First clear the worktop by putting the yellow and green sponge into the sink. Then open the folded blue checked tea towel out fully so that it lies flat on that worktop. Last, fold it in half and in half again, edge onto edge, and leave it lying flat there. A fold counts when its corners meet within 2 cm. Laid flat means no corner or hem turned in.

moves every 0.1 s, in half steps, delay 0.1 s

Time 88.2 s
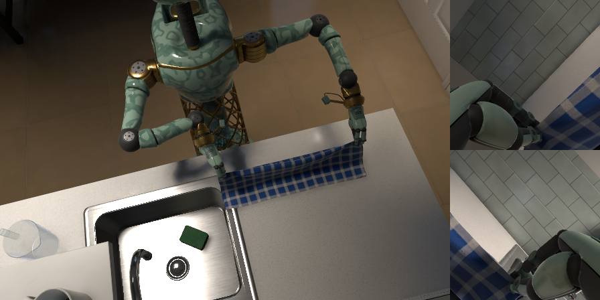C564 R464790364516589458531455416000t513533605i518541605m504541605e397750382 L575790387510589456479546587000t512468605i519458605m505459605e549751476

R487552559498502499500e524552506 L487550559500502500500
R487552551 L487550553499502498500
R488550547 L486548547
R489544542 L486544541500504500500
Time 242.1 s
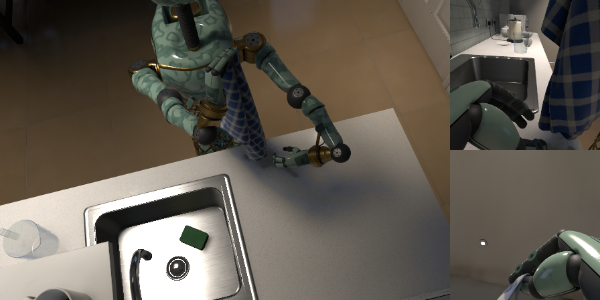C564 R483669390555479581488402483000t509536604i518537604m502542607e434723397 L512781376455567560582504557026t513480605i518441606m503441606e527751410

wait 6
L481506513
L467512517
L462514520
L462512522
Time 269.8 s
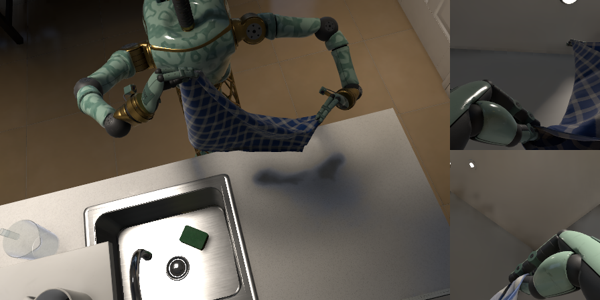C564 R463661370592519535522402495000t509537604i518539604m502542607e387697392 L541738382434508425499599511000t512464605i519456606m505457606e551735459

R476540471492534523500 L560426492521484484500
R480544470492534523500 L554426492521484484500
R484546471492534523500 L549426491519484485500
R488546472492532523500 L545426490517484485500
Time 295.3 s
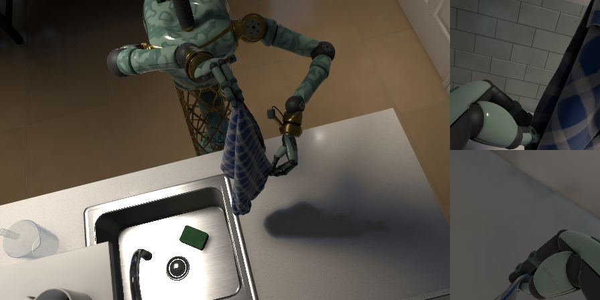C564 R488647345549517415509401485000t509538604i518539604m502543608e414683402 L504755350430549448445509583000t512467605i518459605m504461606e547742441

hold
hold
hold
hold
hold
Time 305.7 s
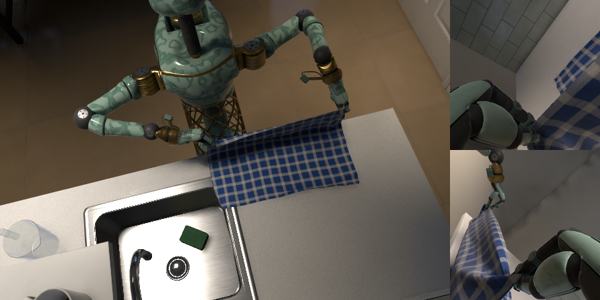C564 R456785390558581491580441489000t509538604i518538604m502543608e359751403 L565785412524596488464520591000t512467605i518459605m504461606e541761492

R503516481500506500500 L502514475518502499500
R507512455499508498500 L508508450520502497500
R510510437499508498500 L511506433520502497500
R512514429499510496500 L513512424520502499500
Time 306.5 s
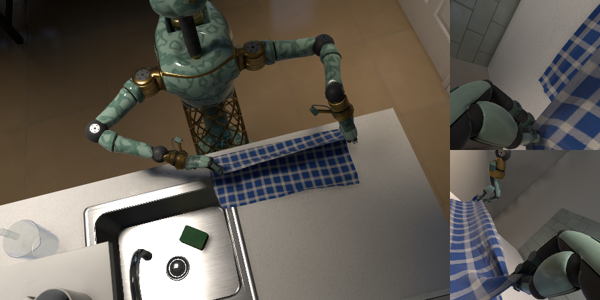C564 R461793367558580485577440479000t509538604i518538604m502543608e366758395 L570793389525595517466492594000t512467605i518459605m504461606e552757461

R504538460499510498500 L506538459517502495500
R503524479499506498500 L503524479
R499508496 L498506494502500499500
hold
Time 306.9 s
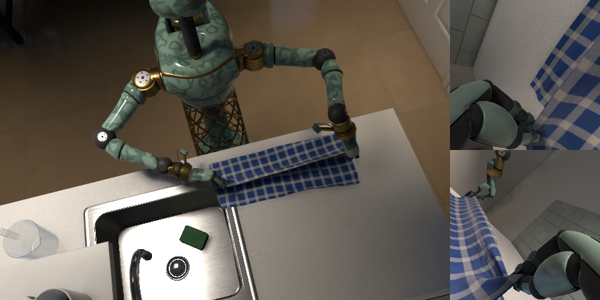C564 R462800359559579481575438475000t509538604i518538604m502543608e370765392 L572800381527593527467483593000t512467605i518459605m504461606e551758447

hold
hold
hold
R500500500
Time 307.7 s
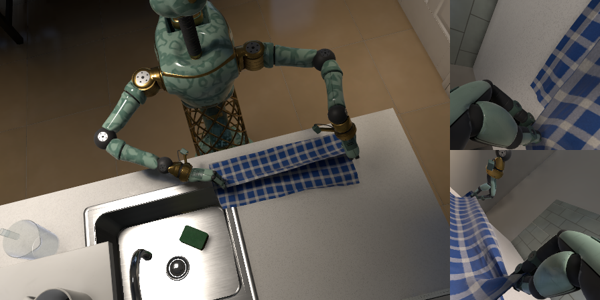C564 R463800359559579481575438476000t509538604i518538604m502543608e370766392 L572800381527593527467483593000t512467605i518459605m504461606e551758446

hold
hold
R491506490 L492506484504502499500
R486512479 L486514464506504498500
R482520472 L484522457508504498500
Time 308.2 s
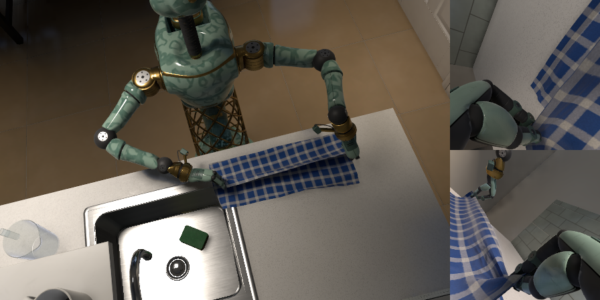C564 R462800358559579481575438476000t509538604i518538604m502543608e371765392 L571800379527592527467482593000t512467605i518459605m504461606e551758444

R484526469 L485526459508502498500
R485528473 L488528464506502498500
R489526480 L490528472506504498500
R492524486 L492526479506504500500
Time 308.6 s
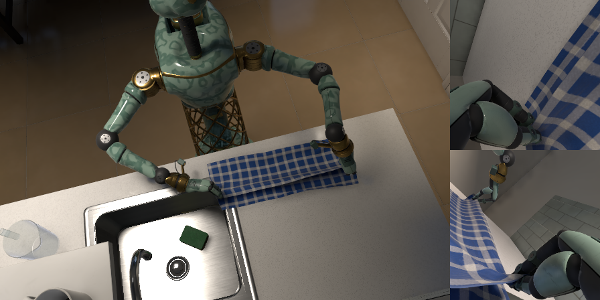C564 R459805351559579481575438476000t509538604i518538604m502543608e372766391 L569806370528590532469477592000t512467605i518459605m504461606e547759433

R494522487 L496522485506502500500
R495516491 L497516490504502499500
R497510495 L499510496
R498506499 L498504501
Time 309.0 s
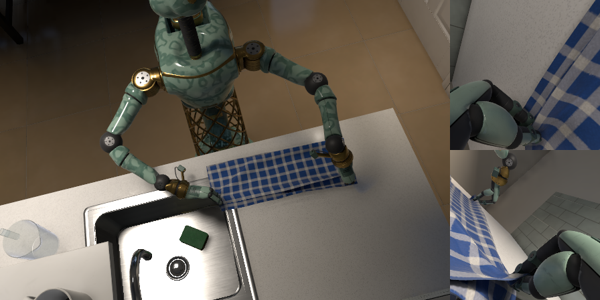C564 R458810348559579481575438476000t509538604i518538604m502543608e375769390 L569811365529589536471472592000t512467605i518459605m504461606e543760426

hold
hold
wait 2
L495498505
R497498505
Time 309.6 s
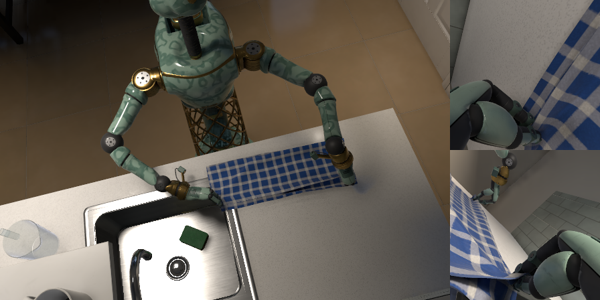C564 R458811347559579481575438476000t509538604i518538604m502543608e375769390 L569812365529589536471473592000t512467605i518459605m504461606e542761425

hold
L497498505
hold
hold
R499502498 L499500498497494497500
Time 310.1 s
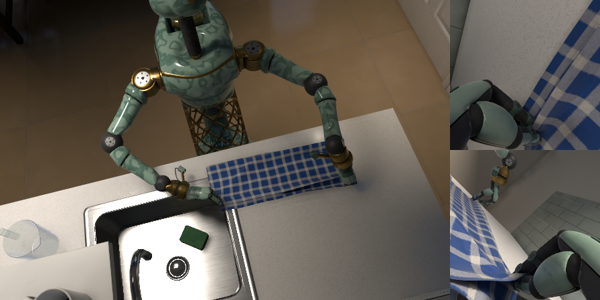C564 R458811347559579481575438476000t509538604i518538604m502543608e375769390 L569812365529589536471473592000t512467605i518459605m504461606e543761426

R500502494 L502500491494490493500
R500502494 L502502491490488492500
R500502494 L502502493486486495500
L502498499481484499500
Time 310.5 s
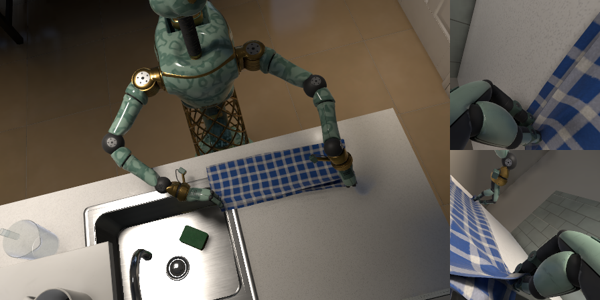C564 R459811346559579481575438476000t509538604i518538604m502543608e376769389 L569812363530589534464478591000t512467605i518459605m504461606e542761425

L499496504477484500500t504467483m501511493
L500498506475486500500t503476489i498513493m500504496
L501498504476488502500t501494496i500498498m500492499
L500498500484492502500t501508499i500487501m500487501
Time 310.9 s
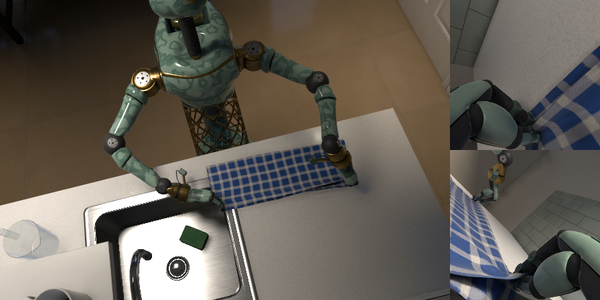C564 R459811345559579481575438476000t509538604i518538604m502543608e377769389 L570812362527594522454493588000t512467605i518459605m503461605e545762429

L501500498t500511499i499487500m500485500
L501500496t500512500i499488500m500489500
Rt507527485i497484491 L501498496498500499500t500506501i499495500m500495500
R499498502t506518491i498491495m502491494 L506498498489494497500t500501500i500499500m500499500
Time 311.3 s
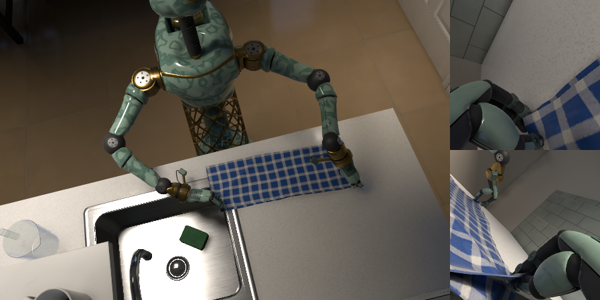C564 R459811345559579481575438476000t509538604i518538604m502543608e377769389 L571812361526595516451498587016t513475604i518446605m503446605e545762430

Rt505501498i500506500m501504498 L513498503480488495500t500499500
Rt504488501i500515502m501511499 L519498503476488496500t500499500
Rt504484501i500518501m502510498 L525498502478488495500i500501500
Rt505483502i499515501m502509499 L524498498487492497500
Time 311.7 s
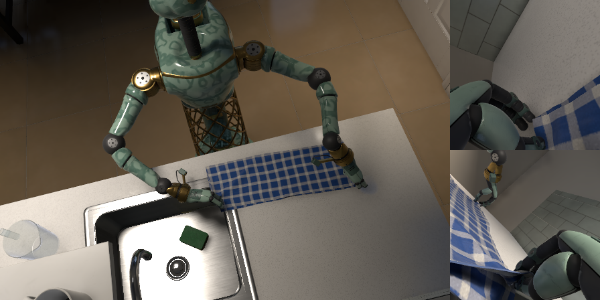C564 R459811345559579481575438476000t509537603i518543604m502548606e377769389 L575812360527596506445511583018t513476604i518445605m503445605e546763433

R494500502t501493501i499506500m501504499 L522496496
R483498505t500499500i500501500m501501500 L518486497
R469494508i500498500m500499500 L509474502499504498500
R457490511 L485452512493516496500e513494526
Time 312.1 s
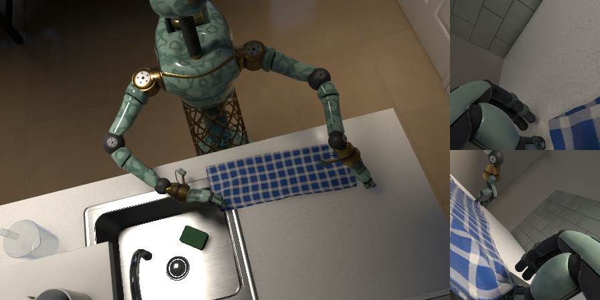C564 R458811345559579481575438475021t513523605i518556605m503555605e376769389 L580811359528596502442516580018t513476604i518445605m503445605e546763432

R454482512t500498500i500502500m500503500 L469436523488526493500
R462468514m500503500 L476456519492520494500
R474452513t500496500i500504500m500504500 L490484509
R492444510t500495500i500505500m500505500
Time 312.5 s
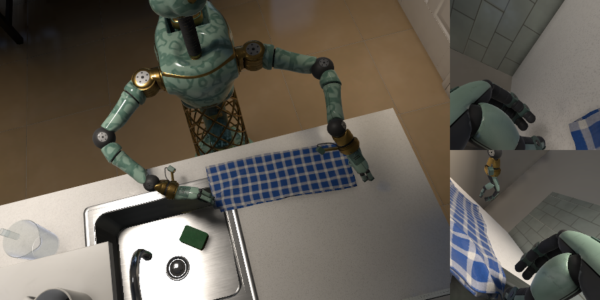C564 R449806348559578481575438476022t513522604i518557605m504557605e369764393 L577800361531595492454523586018t513476604i518445605m503445605e550761441

R505446511 L498502499500500500500
R505466509t500497500
hold
hold
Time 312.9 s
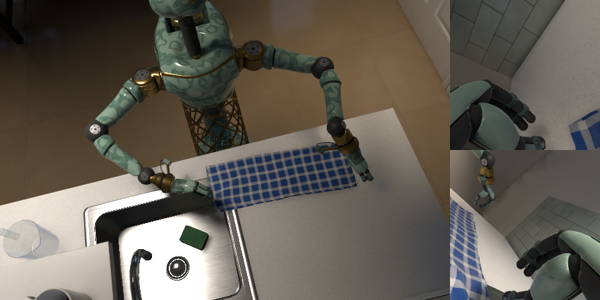C564 R449796349559579481575438475031t513518604i518561605m503562605e366757395 L577801361531595492455522586018t513476604i518445605m503445605e550761441

hold
hold
Le498492492
hold
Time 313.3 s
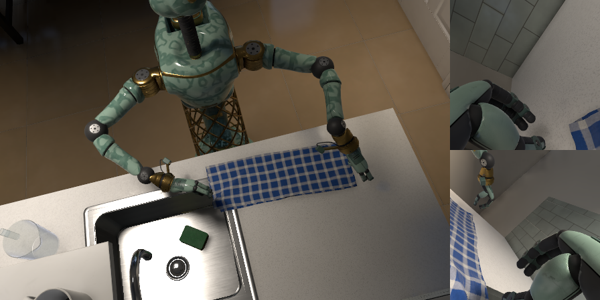C564 R449796350559579481575438476032t512517604i518562605m503562605e366757395 L577800361531595492455523586018t513476604i518445605m503445605e550761441

hold
hold
hold
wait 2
Re505500497 Le485418475
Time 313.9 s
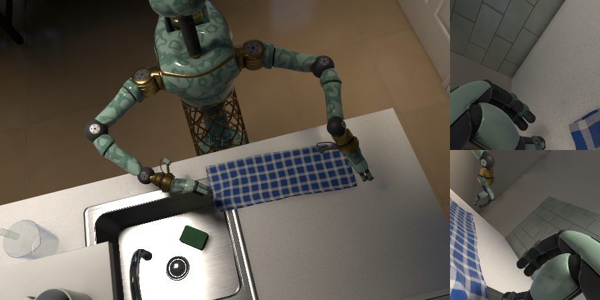C564 R449796350559579481575438475032t512517604i518562605m503562605e366757395 L577800361531595492455523586018t513476604i518445605m503445605e550759441

Le482404470
Le479410475
Le477426477
Le477448477
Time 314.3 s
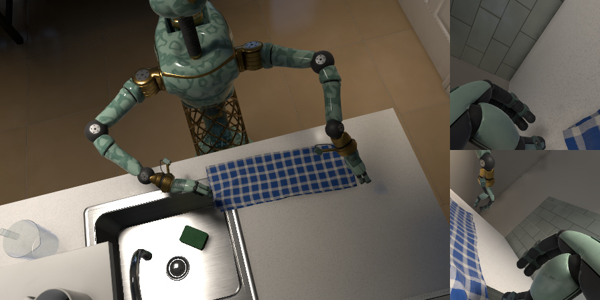C564 R449796349559579481575438475032t512517604i518562605m503562605e366757395 L576801360531595491456523587018t513476604i518445605m503445605e548748438

L502498508e476464471
Le473468468
Le470470466
Le470474466
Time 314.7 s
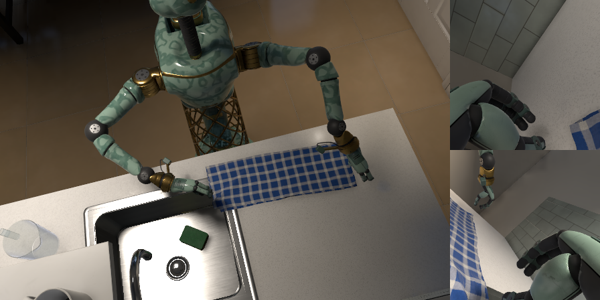C564 R449796350559579481575438476032t512517604i518562605m503562605e366757395 L577800361531595491455523586018t513476604i518445605m503445605e543738434

Le473482470
Re501510498
Re500522500 L497500505e493504489
Re500526500 Le495500489
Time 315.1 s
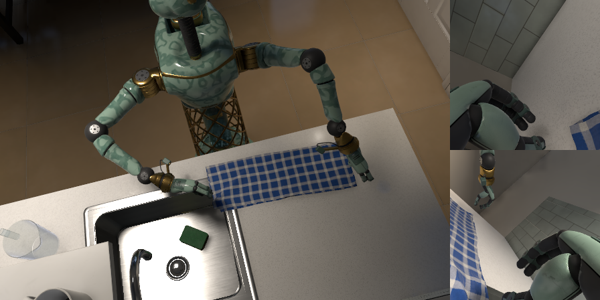C564 R449796350559579481575438476032t512517604i518562605m503562605e366759395 L577800361531595492455523586018t513476604i518445605m503445605e538734430

R499498502e501526502
Re504526499
Re502528501
R499500502e502526501
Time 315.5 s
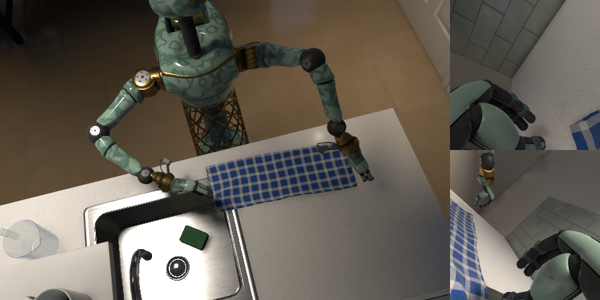C564 R449796350559579481575438476032t512517604i518562605m503562605e365763396 L577800361531595492455522586018t513476604i518445605m503445605e538733429

Re504528501
Re505530503 Lt500502500i500498500m500498500
R521500515500494508500 L476498504502518501500t500507500i500493500m500493500
R549502530501488518500e532476467 L449496503507544502500
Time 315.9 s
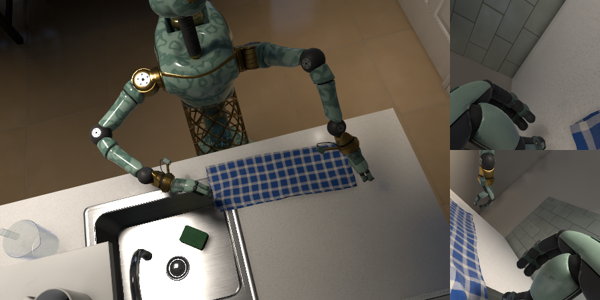C564 R450796350558579482575439476032t512517604i518562605m503562605e365769398 L576800361531595492457522587020t513477605i518444605m503444605e538733429

R566502538502484522500e546460457 L436494500511556503500
R569502542502484522500 L432494501514560505500
R567504540502484524500 L432494500512560505500
R567504540502484524500 L430496500512560505500
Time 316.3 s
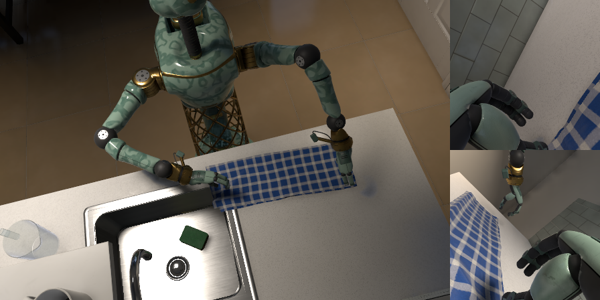C564 R464797358546588489587453485032t512517604i518562605m503562605e374760390 L562799360524596488497514599031t513483604i518439605m503438605e534728429

R567504540500484523500 L430496502514560505500
R565504543500484523500 L432496501514560505500
R565506543502484524500 L432498500512558505500
R568508544502482524500 L432500500512558505500
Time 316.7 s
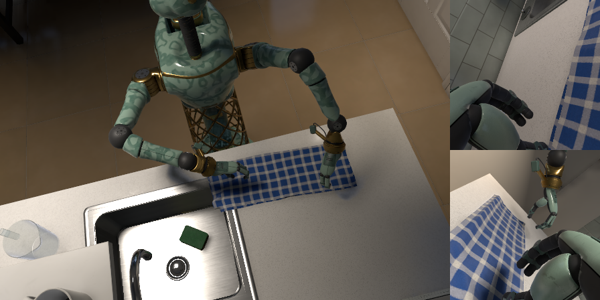C564 R478799366529595494596471496032t512517604i518562605m503562605e391747384 L548798359515598488541505591031t513483604i518438605m503438605e529726424

R567510542502482522500 L432504500512560505500
R567512540502484522500 L431508498512560507500
R565514541502484524500 L433510497512560505500
R565516541502482524500 L434512499512560505500
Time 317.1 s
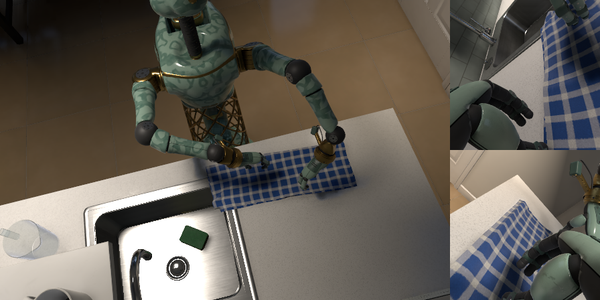C564 R493801375511599498599490509032t512517604i518562605m503562605e412744384 L533800358507599492577500564032t513483604i518438605m503438605e526731418

R556516539500486516500 L434514499512556505500
R542518532500492508500 L434516501512554505500
R529520525 L435522503507538504500
R525524522 L438532502
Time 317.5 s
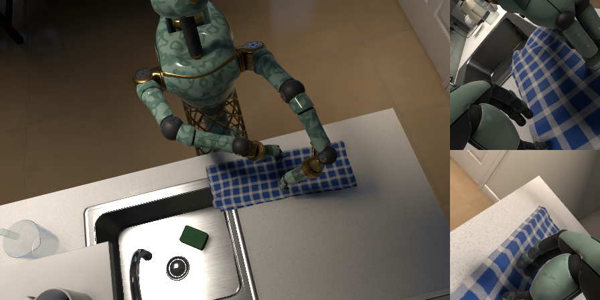C564 R505806382499600500598501518032t512517604i518562605m504562605e430748389 L519803357502600500596498526032t513483604i518438605m503438605e521742409

R514516515 L456524506
R505506509 L481508507
hold
hold
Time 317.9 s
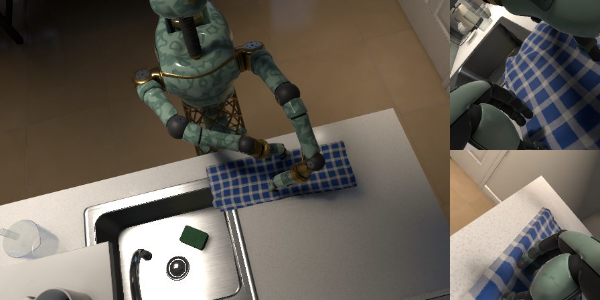C564 R509809384499600500598501517032t512517604i518562605m504562605e435751391 L512808357501600500597499524032t513483604i518438605m503438605e518743407

hold
hold
hold
R492498502
L496500507
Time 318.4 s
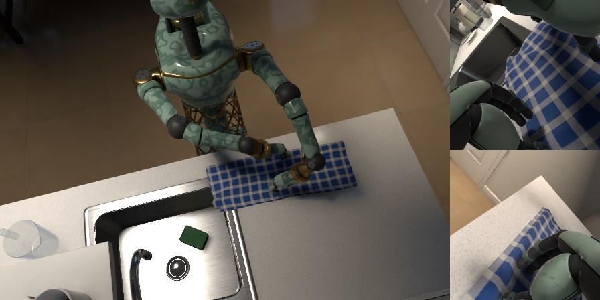C564 R509809384499600500598501517032t512517604i518562605m504562605e435751391 L513808357501600500597499524032t513483604i518438605m503438605e518743407

hold
hold
R500512506 L499514502
R502524508499502502500 L500530500502502499500
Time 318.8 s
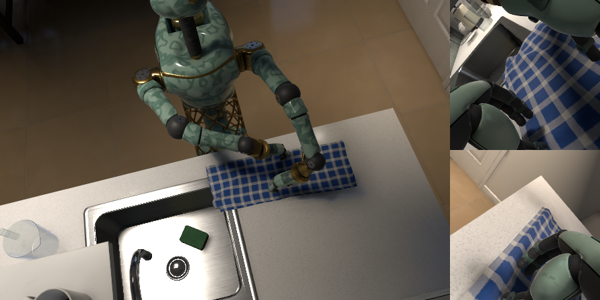C564 R508809384499600500598501517032t512517604i518562605m504562605e434751391 L513808357501600500597499524032t513483604i518438605m503438605e518743407

R502526506 L501530502
R497522503 L497522505499500498500
R495512503 L495510505
hold
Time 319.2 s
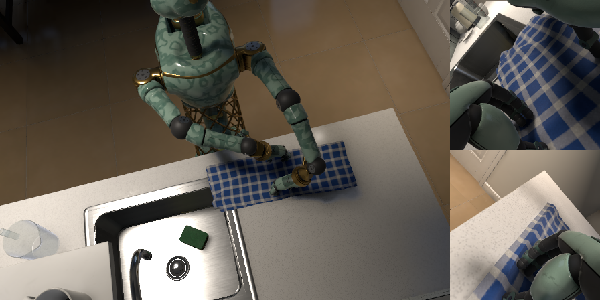C564 R510813384499600499599502516031t512517604i518561605m504561605e436754392 L513813356501600501597499523031t513483604i518439605m504439605e518749406

L497508505
hold
Rt500504500i500497500m500497500 Lt500495500i500503501m500503501
Rt500505500i500496500m500496500 Lm500504501
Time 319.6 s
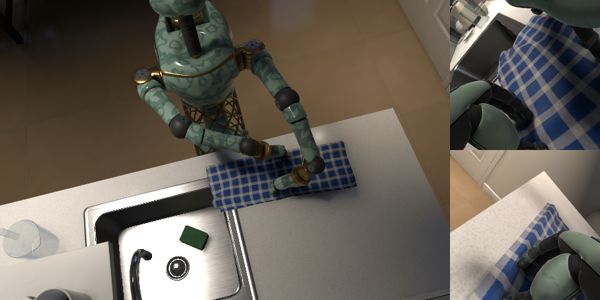C564 R509813385499600499599501516032t512517604i518562605m503562605e436755392 L513813356501600500597499523031t512483604i517439605m503439605e518750406

Rt500505500m500496500 Lt500495500i500504500m500504500
Rt500504500i500496500m500496500 Lt500495500i500506500m500505500
Rt500504500i500496500m500496500 Lt500496500i501506500m500505500
Rt500504500m500496500 Lt500496500m500505500
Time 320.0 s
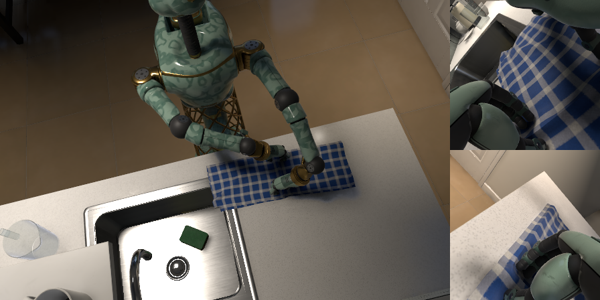C564 R509813385499600499599501516024t512521604i518558605m503557605e437755392 L513813356501600500597499523022t513478605i517443605m503443605e518750406

Rt500504500i500497500m500496500 Lt500496500i500505500m500505500
Rt500504500i500497500m500496500 Lt500495500i500505500m500505500
Rt500504500i500497501m500496501 Lt500495500i500505500m500505500
Rt500504500i500497501m500496501 Lt500495500i500505500m500505500
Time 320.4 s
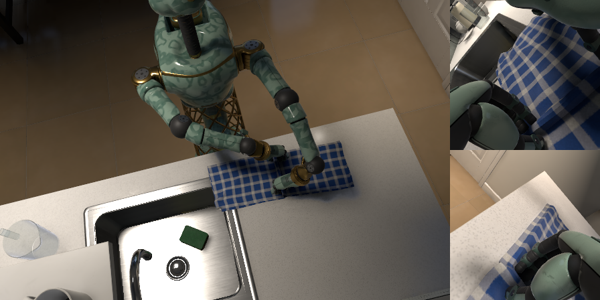C564 R509813385499600499599501516016t512525604i518554605m503553605e437755392 L513813356501600500597499523011t513474605i518450605m503450605e518750406

Rt500505500i500496500m500496500 Lt500495500i500505500m500505500
Rt500505500i500495500m500495500 Lt500494500i500505500m500505500
Rt500505500i500495500m500495500 Lt500493500i500505500m500505500
Rt501506500i500495500m500495500 Lt500497499i500501499m500506499
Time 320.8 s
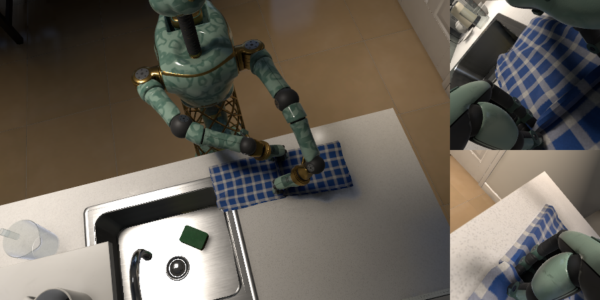C564 R509813385499600499599501516007t512529605i517549605m503548605e437755392 L513813357501600500597499523004t513471605i518454606m503455606e518750406

Rt501507500i500494500m500494500 Li500500499m500506499
Rt501502499i500494499m500494499 Lt501487496i499508497m500503498
Ri500492498m500499499 Lt503475491i499515494m501505497
Rt501512497m500496498 Lt505464483i498521489m501509494
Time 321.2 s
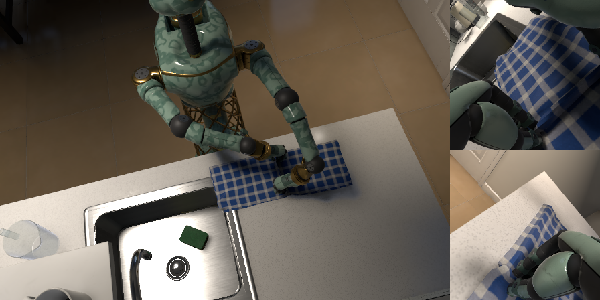C564 R509813385499600499599501516002t512530606i518545606m503544606e437755392 L513813357502600500597498523000t512470605i518458606m503459605e518750406

Rt503525491i499488494m501493496 Lt506462479i499523487m501511493
Rt505536483i498481490m501489494
Rt505538480i497478488m501488494 Lt505463480
Rm501488493
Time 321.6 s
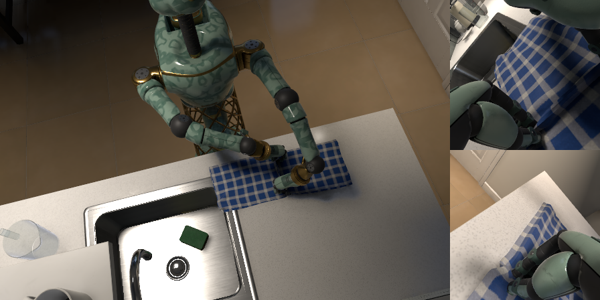C564 R509813384499600499599502516000t513531606i519543605m504544605e437755392 L513813357502600500597498523000t513468605i517456606m503458605e518750405

L499506502
R497500503 L499498502
R496488501e495504495 L497488503
R497478503m503489494e495494497 L497476503
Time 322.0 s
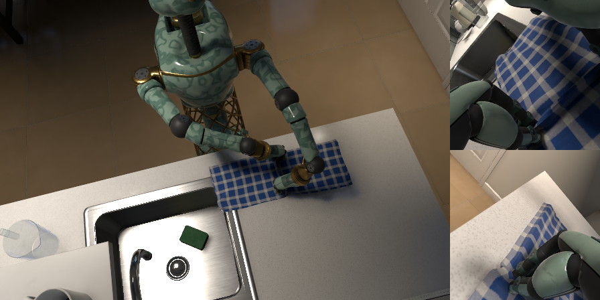C564 R509813384498600499599502516000t512532605i518543606m501543605e437755392 L513813357502600501597498523000t513467605i518456606m503458605e518750406

R495470505e500486500 L495466505
R494466508t505536480 L492466510
R492470510m500487493 L492470510
R494484508 L496482507
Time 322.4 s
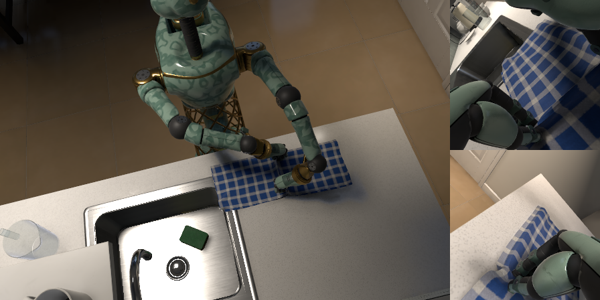C564 R509807384498600499599502517000t513533605i518543606m505544605e435751391 L513807356502600501597498523000t513467605i518455606m503458605e518744407

Lm501510494
hold
hold
L495500505
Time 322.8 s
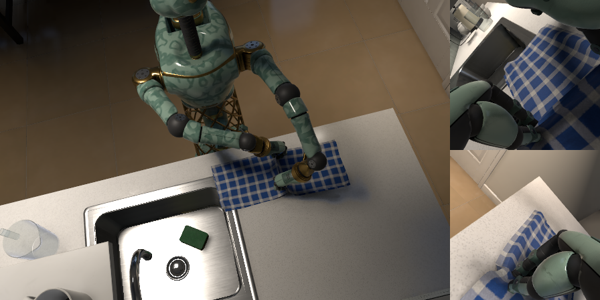C564 R509805384498600499599502517000t513533605i518543606m504544606e435750391 L513805356502600501597498523000t513467605i518455606m505458605e518743407

hold
hold
Re508498506
Re513488511
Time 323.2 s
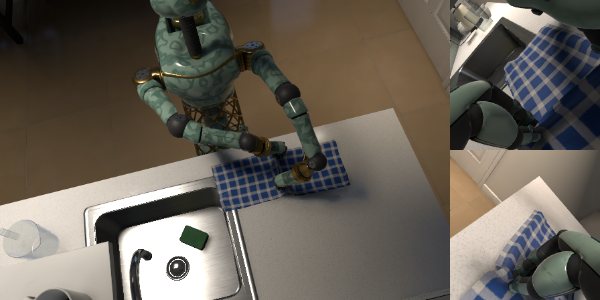C564 R509805384498600499599502517000t513533605i518543606m504544606e435750391 L513805356502600501597498523000t514467605i518455606m505458605e518743407

Re514486513
Re514488513
Re514490513
R497490505502500491500e503488505 L498488507496498499500
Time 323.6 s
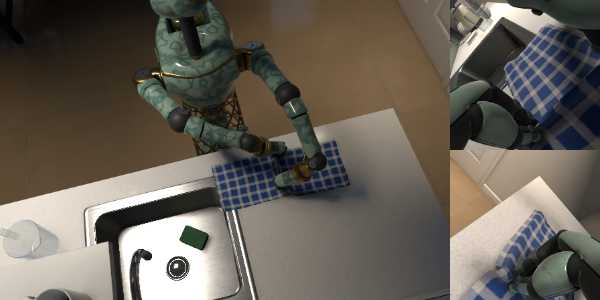C564 R509805384498600499599502516000t513533605i518543606m504544606e437745394 L513805356502600501597498523000t514467605i518455606m505458605e518743407

R499470504503502474500 L502460508486492495500e500456515
R500446506504504462500 L507434511480490493500e497432528
R500424508504504460500 L507418513481490493500
R504414507505502464500 L511410511484490494500
